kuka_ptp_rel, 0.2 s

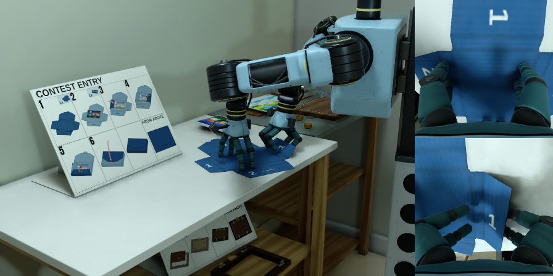R joints 86 58 -122 133 -125 56 34, 327 -152 784, 13 16 -98, -61 -76 -21, 39, tips 19 -28 112, 19 28 112, -19 29 113, -19 -28 112. L joints 79 13 -103 90 -102 74 41, 418 -11 793, 0 0 -100, 78 -63 0, 112, tips 19 66 131, 19 -66 131, -19 -66 131, -19 66 131. Torso joints 673. Base. Camera -155 1505 1394, 38 -87 -31, -92 -40 -1

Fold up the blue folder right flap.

R: PTP_REL {A1 0.16, A2 -2.98, A3 1.15, A4 -2.16, A5 3.22, A6 1.42, A7 -0.32}
R: GRIP(39.3)
L: GRIP(101.3)
